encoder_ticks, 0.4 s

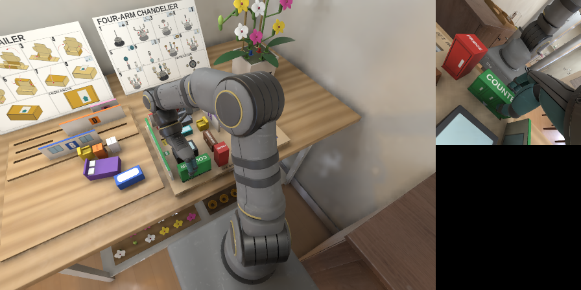R joints 22 27 37 103 -5 97 -163, 333 42 66, -12 1 -99, -99 -3 12, 25, tips 13 20 104, 17 57 105, 4 57 105. Torso joints 449. Base. Camera 5 124 613, 53 -29 -80, -48 -88 0
2303,2359,2464,3225,1992,3151,188,25,13,20,104,17,57,105,4,57,105,449,0,0,2048

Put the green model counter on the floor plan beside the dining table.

2304,2364,2461,3230,1986,3137,187,10,14,40,98,17,44,101,4,50,103,449,0,0,2048
